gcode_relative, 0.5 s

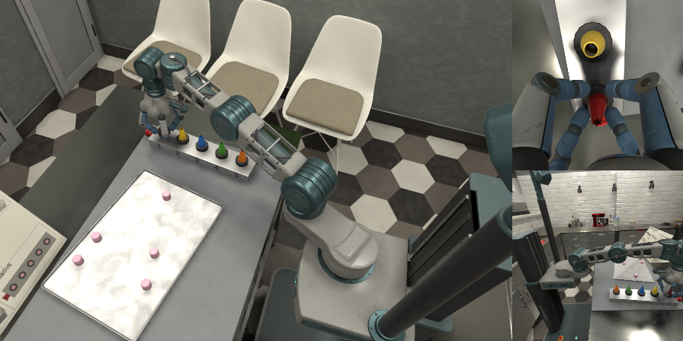R 716 -261 77, 1 -1 -100, 83 56 1, 34, tips 0 -26 157, 26 0 157, 0 27 157, -27 0 156. Base. Camera 228 496 993, 13 -59 -79, -96 -28 5

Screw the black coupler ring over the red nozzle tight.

G91 G1 X0.4 Y-0.1 Z0.0 A0.4 B-0.1 C-40.1 S19.6
